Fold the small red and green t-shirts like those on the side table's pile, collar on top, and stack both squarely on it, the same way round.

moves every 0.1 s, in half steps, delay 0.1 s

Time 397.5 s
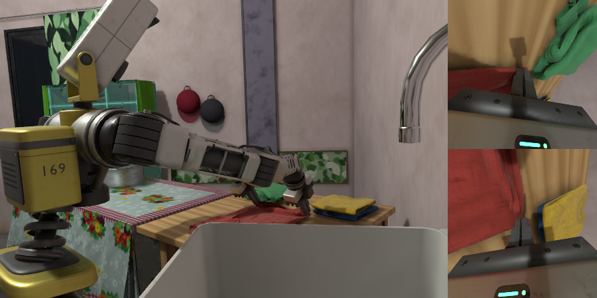C508 R567598550534585541560447560002e519542463 L529599589546582533558444559002e436541550

hold
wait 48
R500500500500500500510 L500500500500500500510
R500502500502500501507 L500502500500502500507
R502502501502500501506 L502502501503502499505
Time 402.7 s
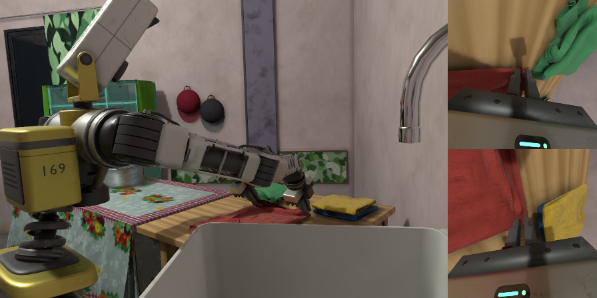C508 R567598550533585541560447560012e519542463 L529599589546583532559444559012e435541550

R503504502 L503502502
R502502504499500502500 L503502502500502500500
R504502505500500500500 L504502505499502497500
R508500507 L507500508500502496500
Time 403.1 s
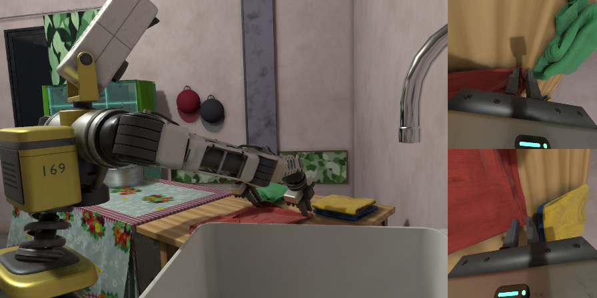C508 R568599551533585541561448560016e518542464 L529599590547582532559443557015e436541549

R510502510501500498500 L510502510500502496500
R511500513503500499500 L512500511500502496500
R511500509504500498500 L508500509500502496500
R506496506502498497500 L506498506502502497503
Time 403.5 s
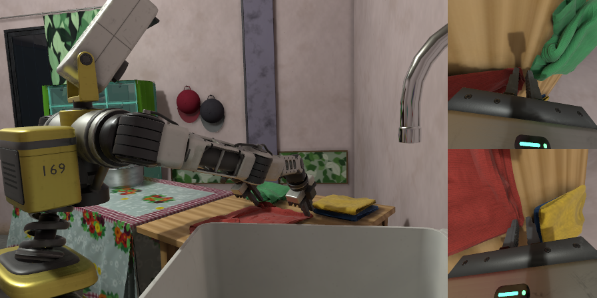C508 R570599553533584542560446559016e516541468 L531599592550580532558441557015e439541546

R502488501496494495500 L501490503500500500500
R498476499491490492504 L497478501497500501500
R496462495490486490500 L494464499496500502500
R495456493488486489500 L490458497495500504504
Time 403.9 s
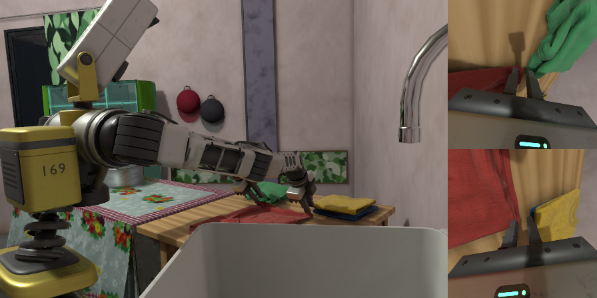C508 R570596553535584541555446564020e516539468 L531596592551580531558442557018e438540547

R495458493487486490500 L489456496495500504500
R495468497489486491503 L488462497495500504500
R497484498490482490500 L486474496495500504500e485484522
R499496497488478489500 L487482495495500504500
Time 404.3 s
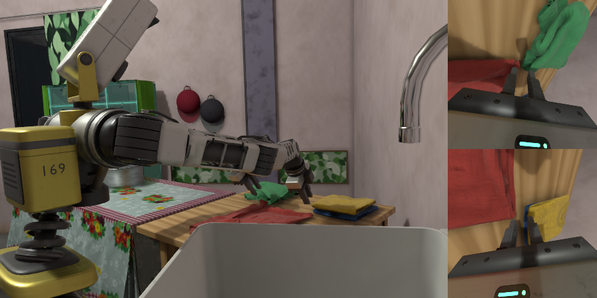C508 R569587552537585538543448574023e519536465 L529588592548583528560445559022e434537553

R498500499488476489500 L485484494494500506500
R497500501488474489500 L484486491494500506503
R498500499490474490500 L482486492495500504500
R500500500490476490500 L482488492495502504500
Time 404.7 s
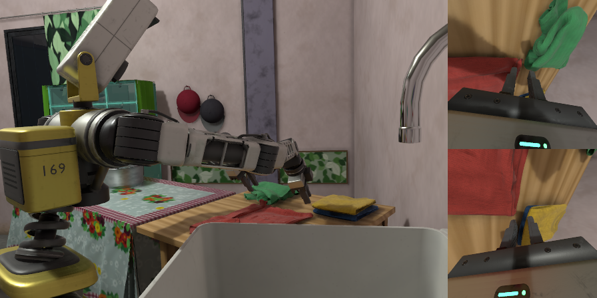C508 R569587552538585537523452585023e520535465 L525584590545586525562450561025e432535556

R500500500488476489500 L480488491494500506500
R497500501488476489503 L479488488494500506500
R498500499488474489500 L479488488495500504500
R500500500491474488500 L477488487495500504500
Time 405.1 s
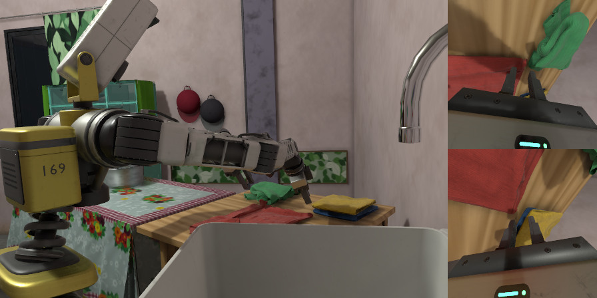C508 R568588552538585537503459591026e520534465 L521581588542588522564455562025e428534560

R500500500491476488500 L476490486494500506503
R498502499488476489500 L475492483494500506500
R498500499488476489500 L475492483494500506500
R497500501490476490500 L473492482494500506500
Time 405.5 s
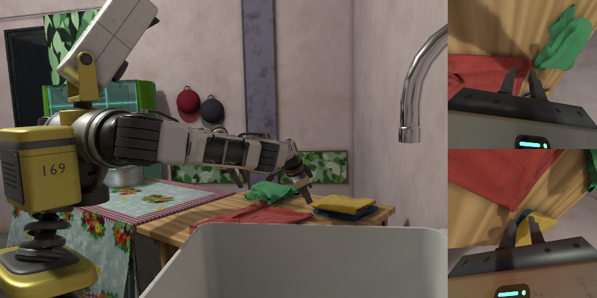C508 R568588551538584537482467593026e520534464 L516579584538591518565459564028e424534563

R500502500490474490500 L471492483494500506500
R500502500488474489503 L469494482493500505500
R500502500488476489500 L468496479494500503500
R497502501488476489500 L466496478495500504503
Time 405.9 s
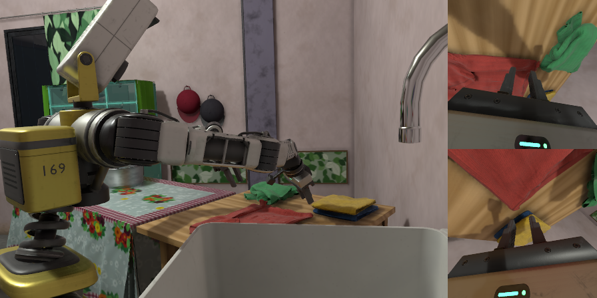C508 R568588552538584538462477590029e521534464 L509578581535593514567465566028e419534566

R497502501488476489500 L466496478494500506500
R499502502490474490500 L466496478494502506500e476494514
R499502502490474490500 L463496476494502506500
R500502500489476487500 L461496475494500506500
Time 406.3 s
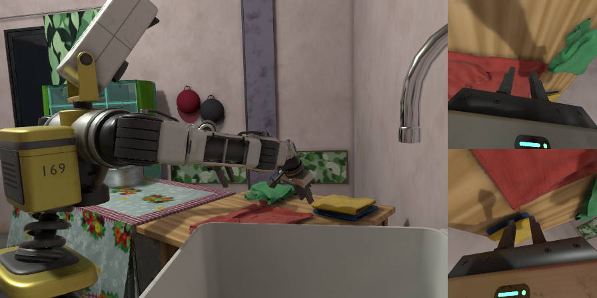C508 R568588552538584538444488582029e521533464 L502577576532594511568470566031e414534569

R499500502489476487500 L462500474494500506500
R499502502490478490500 L465500477494500506500
R500502500494486494500 L478500485
L491500495
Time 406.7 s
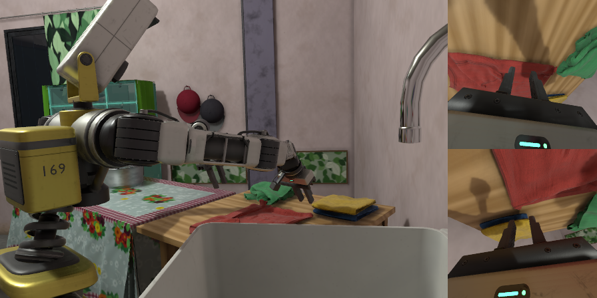C508 R567589552539584538431499572029e521533464 L494576571528596507569475568031e408535571

R500500500
R499500502500500500500
R500500500
R505506499
R512512495501502498500
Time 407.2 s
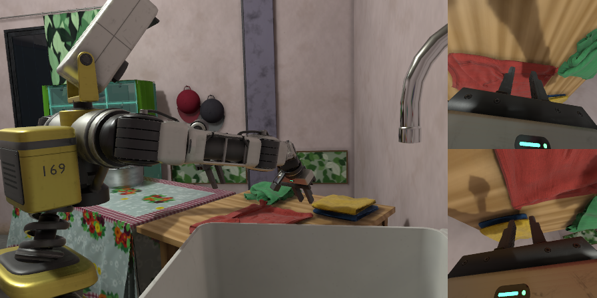C508 R567589552539584538430500571029e521533464 L493576571528596507569475568031e407535572

R514514496504504498500
R514514496
R511514497501502498500
R505516499501502498500
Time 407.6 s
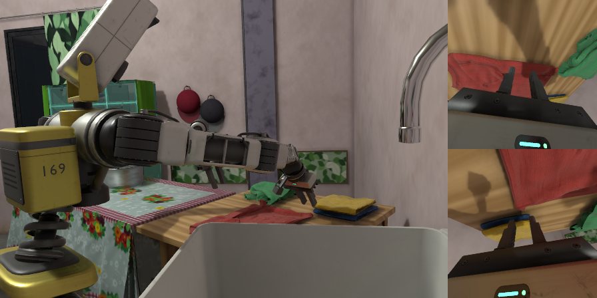C508 R570591551541583539431500572029e520534464 L493576571528596507569475568031e407535572

R505516499502504497500
R504514500
R503514499
R500516500
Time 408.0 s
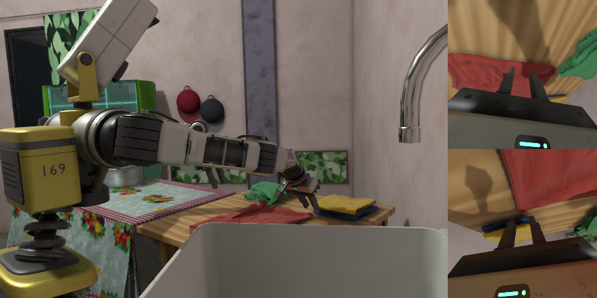C508 R572595551543582539433500574029e519536465 L493576571528596507569475568031e407535572

R500518500
R500516500
R501516498
R500514500
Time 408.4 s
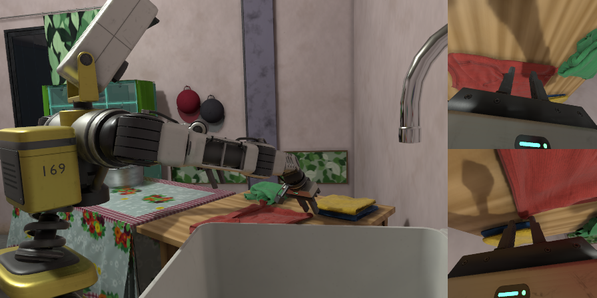C508 R572598551543582539433500574029e518538466 L493576571528596507569475568031e407535572

R499510502
hold
hold
hold
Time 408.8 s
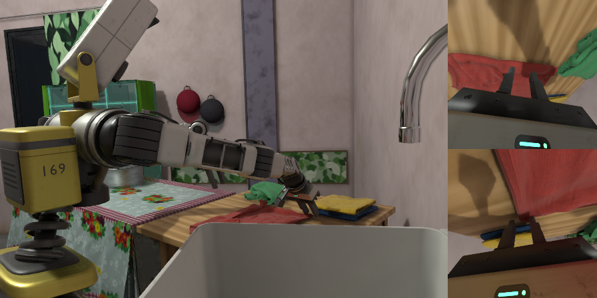C508 R572600551543582539433500574029e517539467 L493576571528596507569475568031e407535572

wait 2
R501504498
R501506498
R500508500
R499508502
R500508500
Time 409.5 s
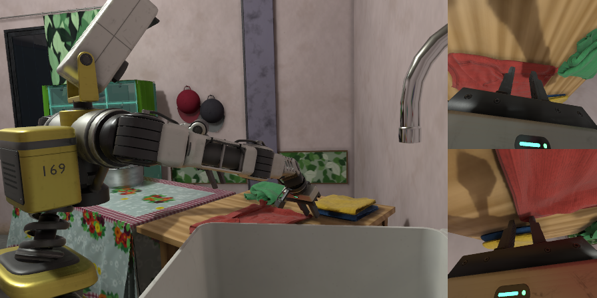C508 R572601551543582539433500574029e517539467 L493576571528596507569475568031e407535572

R500506500
R500508500
R498508499500500500500
hold
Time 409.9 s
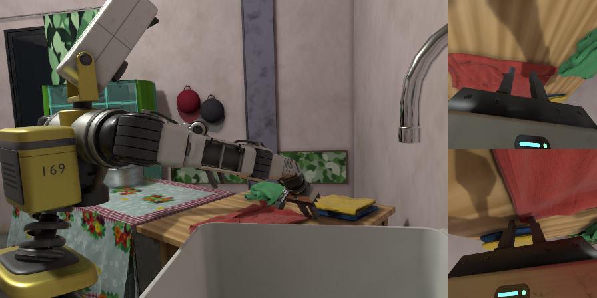C508 R572602551543581539433500574029e517540467 L493576571528596507569475568031e407535572

hold
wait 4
R497510501
R496508502499500502497
R495508504
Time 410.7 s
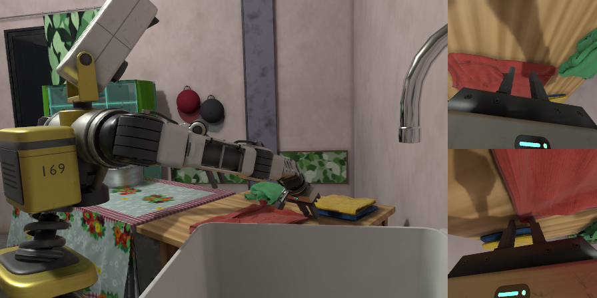C508 R572602551543581539433500574029e517540467 L493576571528596507569475568031e407535572

R495508504498500499496
R495508504
R495510501499500502496
R494508503499500502500
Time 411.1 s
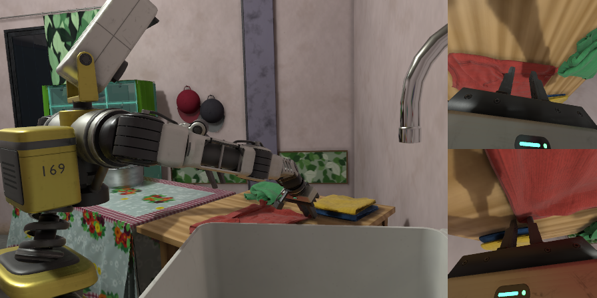C508 R571602552543581540433500574018e516540468 L493576571528596507569475568031e407535572

R494508503497500501497
R492508507
R493510505500500500493
R495508504500498500493
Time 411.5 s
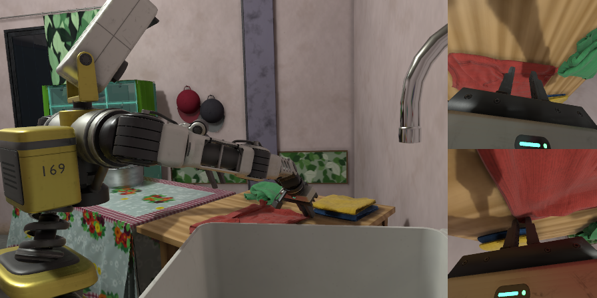C508 R570602553543581539433500574005e516540469 L493576571528596507569475568031e407535572

R498508499499500502495
R498508499499500502500
hold
hold
hold
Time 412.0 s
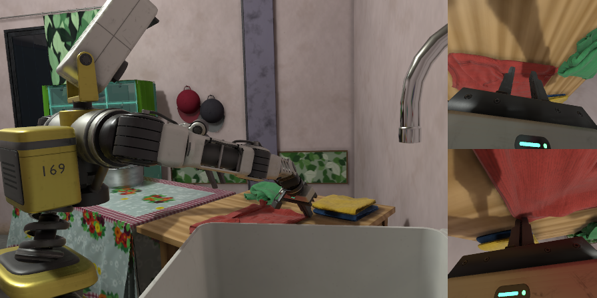C508 R570602553543581540433500574002e516540469 L493576571528596507569475568031e407535572

R498510499
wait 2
R500500500
R498496499
R497490501
R496482502
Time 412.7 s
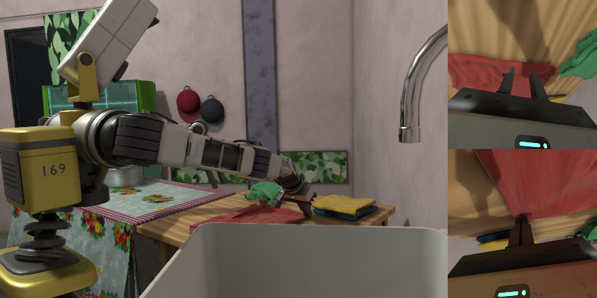C508 R569601553543581539433500574002e516539468 L493576571528596507569475568031e407535572

R493478505501500498500
R492478507
R490478510
R486476513
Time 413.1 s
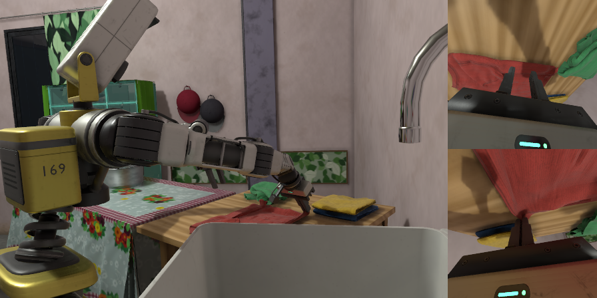C508 R568597554544581540433500574002e517537467 L493576571528596507569475568031e407535572

R482478515501500498500
R481482517
R478486518
R476488518501500498500
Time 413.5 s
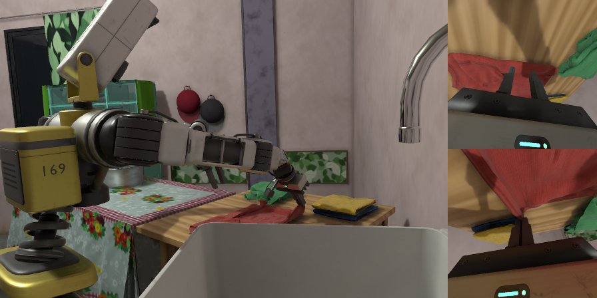C508 R564592558544580540433500574002e517535468 L493576571528596507569475568031e407535572

R476494518
R477500519
R477504519
R478508518503500499500
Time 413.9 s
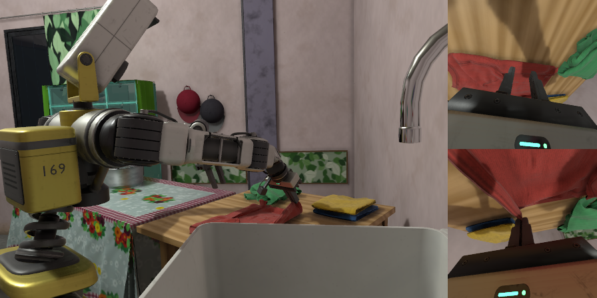C508 R559591562545580540433500574002e515535471 L493576571528596507569475568031e407535572

R483512513
R484516512501500498500
R487518511
R491518508
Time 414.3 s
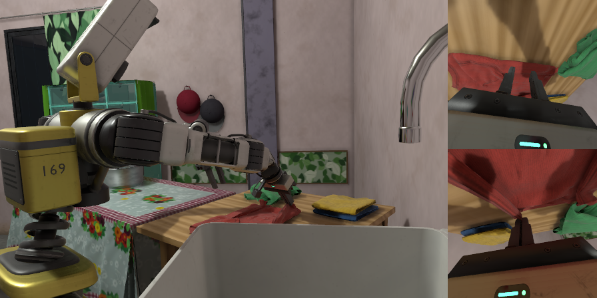C508 R555595565546579541433500574002e512536474 L493576571528596507569475568031e407535572

R494518506
R495518504501500498500
R496516502
R500514500
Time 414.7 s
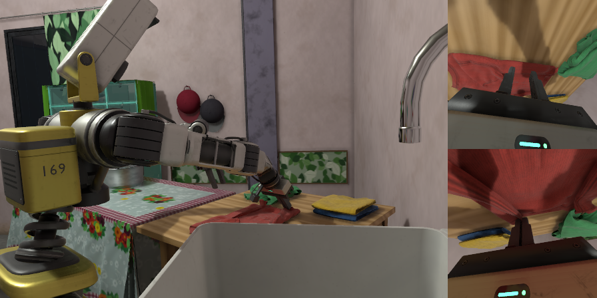C508 R554598566546578541433500574002e510538476 L493576571528596507569475568031e407535572

R500508500
hold
hold
hold
R494500506503500499500
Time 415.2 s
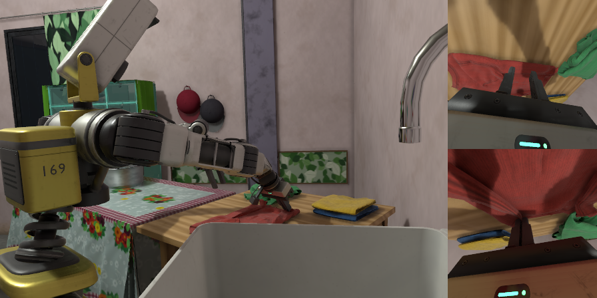C508 R554599566546578541433500574002e509539476 L493576571528596507569475568031e407535572

R489498512
R488500514501498498500
R491498511502498497500
R493500508504500498500
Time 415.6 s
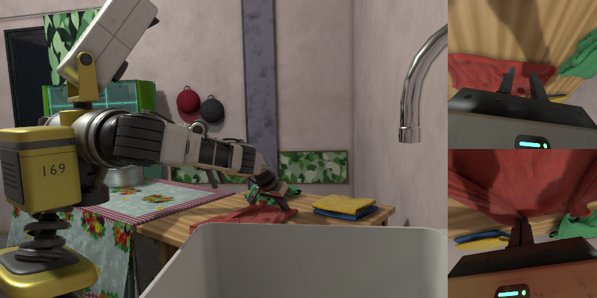C508 R552599568547577543432500574002e508539477 L493576571528596507569475568031e407535572

R494500506504500498510
R495502504501500498507
hold
hold
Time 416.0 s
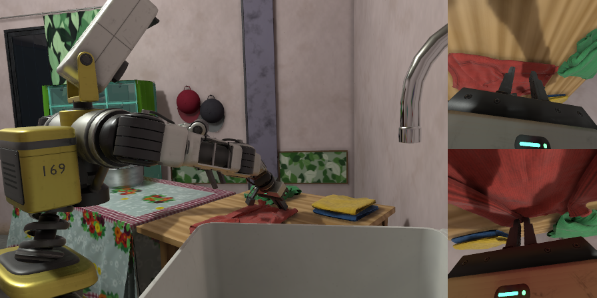C508 R551599570548576544432500574008e507539478 L493576571528596507569475568031e407535572

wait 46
R500500500500500500507
hold
hold
hold
R499500502
R493500508503500499500
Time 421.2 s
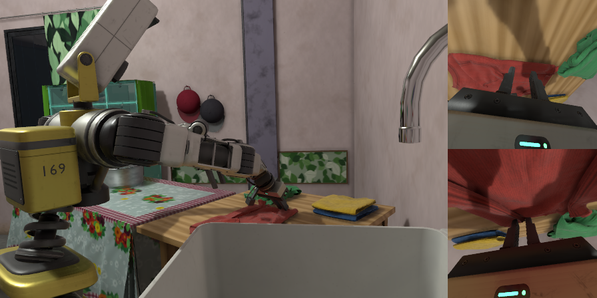C508 R551599570548576544432500574015e507539478 L493576571528596507569475568031e407535572

R486500513
R482502515502500497500
R485498514502500497503
R492488507500500500500
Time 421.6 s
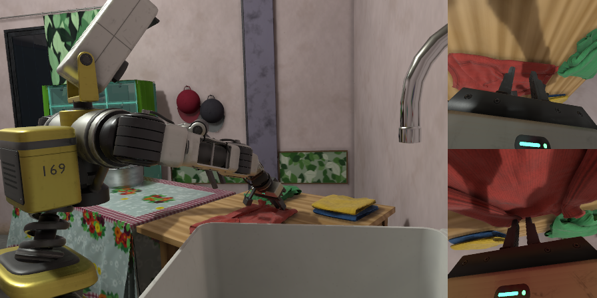C508 R548599572549575545432500574015e505539479 L493576571528596507569475568031e407535572

R497476498498500503500
R498462492494500506500
R494452490494500506504
R495456485495500504500
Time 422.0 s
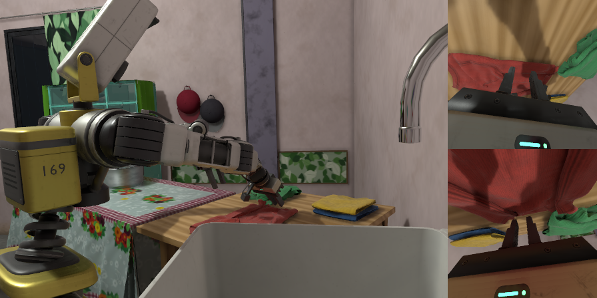C508 R547595572548576544432500574018e507537479 L493576571528596507569475568031e407535572

R494468483494500506500
R494484483493500508500 L499500497499500502500
R494494483492500509500 L498500496496500502500
R494498478491500511500 L496500495496500502500
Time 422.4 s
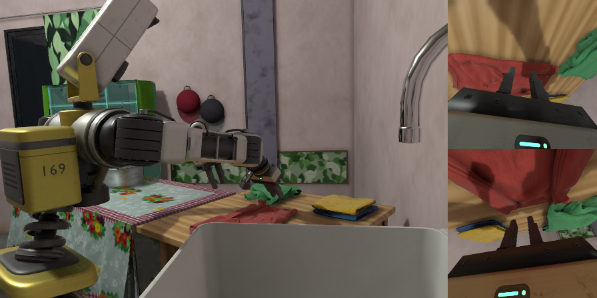C508 R545587569544580541432500574022e512532476 L493576570527596506570476568031e407535572

R494498474489500512503 L495502493496500502500
R495498469489500512500 L493504489498500503500
R491498467490500510500 L489504487498500503500
R493498464490500510500 L487504486496500502500
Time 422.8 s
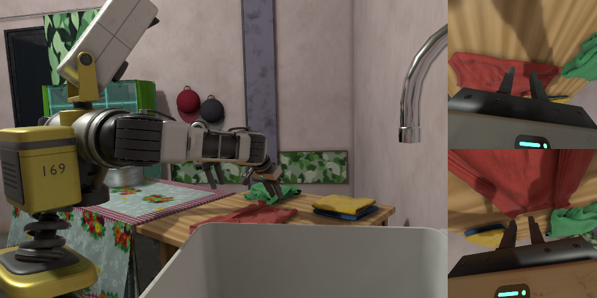C508 R544587563537586535432500574025e514531473 L492577569525597504570479568031e407535572

R491500463490500510500 L487504483496500502500
R493500459491500511500 L486504480497500505500
R494500455491500511503 L483506477497500505500
R494498450489500512500 L482506476496500502500
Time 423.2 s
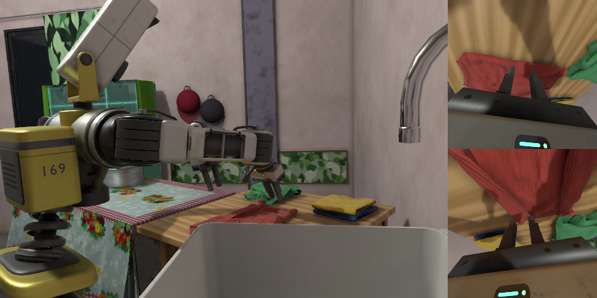C508 R542587555530591528432500574025e519530468 L489577565523597502570482569031e406536572

R492500449489500512500 L480506475496500502500
R492500447490500510500e521506464 L480506475496500502500
R492500442490502510500 L479506472496500502500
R491500439490502510500 L476508470495498504500
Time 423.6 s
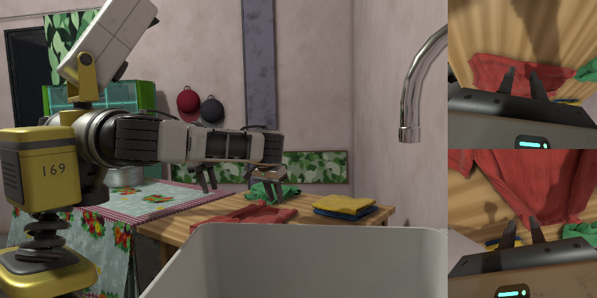C508 R541586544523595521432500573028e524530460 L485579560521598500571485569031e404537572

R492500438490500513503 L477508468
R492500433490500513500 L475508467498500503500
R492500431490500510500 L475508467498500503500
R491500428490500510500 L473508466495500504500
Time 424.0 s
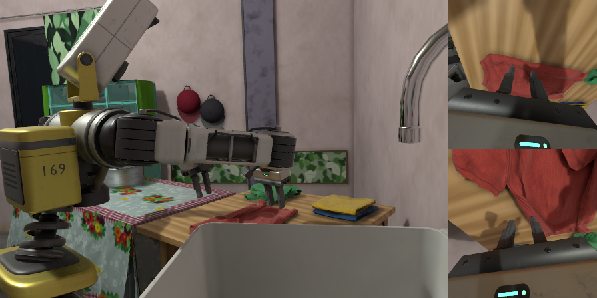C508 R539586530514598514433499574031e528530450 L480580553519598498571488570031e401539573

R492500426489500512500 L473508466
R491500423489500512500 L473508463496500502500
R490500421490500510503 L471508462495500504500
R490502418490500510500 L471508462
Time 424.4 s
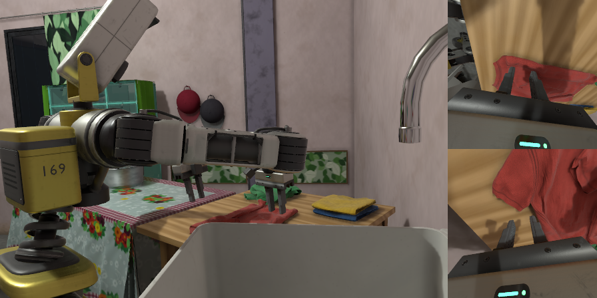C508 R537586514507600507433500574031e532530438 L474582545517598495571492570031e398541573

R489502422491500511500 L474508464498500503500
R494500450493500508500 L484506479
L495502493
R500500500
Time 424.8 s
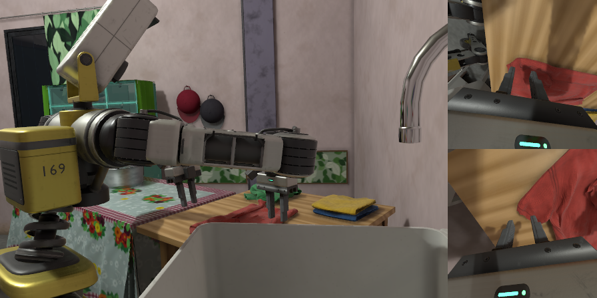C508 R535586498500600501433500574034e533530426 L469584539514599493571494570031e397543573

hold
hold
hold
R503508499
R505518496
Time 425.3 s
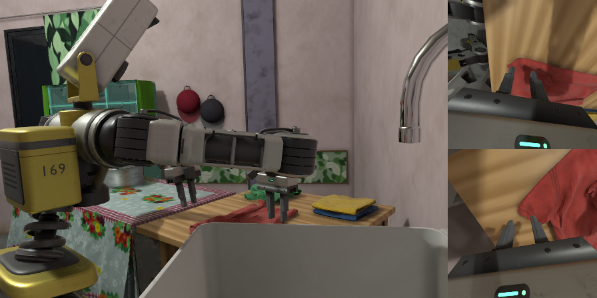C508 R535586499500600500433500574034e533530426 L469584539514599493571495570031e397543573

R506522494
R506522494
R503520495
R502520497
